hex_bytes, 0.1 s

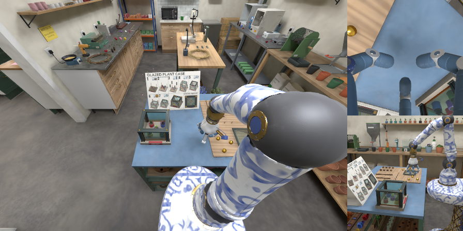R 181 576 345, -1 100 -1, -100 -1 -7, 35, tips 0 -26 133, 22 13 133, -22 13 133. Base. Head 0 49. Camera 1605, 0 75 66, 100 0 0

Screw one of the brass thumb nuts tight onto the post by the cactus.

8636F385D7FD7FF789BF9800800800800800800800800800800800800800800
